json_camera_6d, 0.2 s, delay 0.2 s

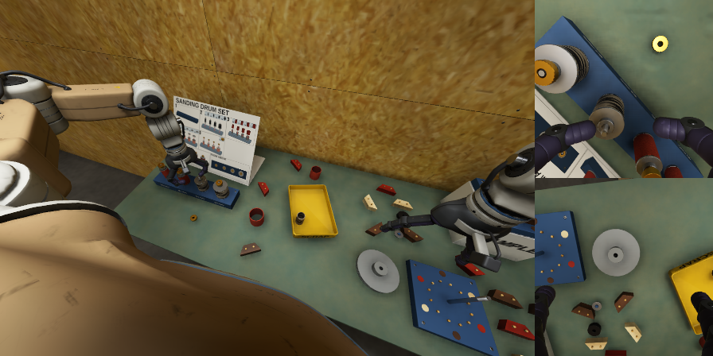R 339 142 390, 0 62 78, -88 -37 29, 126, tips 0 -74 146, 0 74 147. L -274 6 659, 0 63 78, -84 42 -34, 48, tips 0 33 130, 0 -32 130. Base. Head 28 51. Camera 656, 0 -62 -78
{"right": {"position": [0.339, 0.142, 0.390], "rotation": [-0.469, 0.692, -0.549, -0.883, -0.367, 0.292], "gripper": 0.126, "thumb": [0.000, -0.074, 0.146], "index": [0.000, 0.074, 0.147]}, "left": {"position": [-0.274, 0.006, 0.659], "rotation": [0.540, 0.656, -0.527, -0.841, 0.422, -0.337], "gripper": 0.048, "thumb": [0.000, 0.033, 0.130], "index": [0.000, -0.032, 0.130]}, "base": [0.000, 0.000, 0.000], "head": [0.488, 0.898]}

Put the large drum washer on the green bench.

{"right": {"position": [0.339, 0.142, 0.389], "rotation": [-0.469, 0.692, -0.549, -0.883, -0.368, 0.290], "gripper": 0.126, "thumb": [0.000, -0.074, 0.146], "index": [0.000, 0.074, 0.147]}, "left": {"position": [-0.269, -0.003, 0.702], "rotation": [0.541, 0.660, -0.521, -0.841, 0.423, -0.337], "gripper": 0.048, "thumb": [0.000, 0.033, 0.130], "index": [0.000, -0.032, 0.130]}, "base": [0.000, 0.000, 0.000], "head": [0.487, 0.898]}
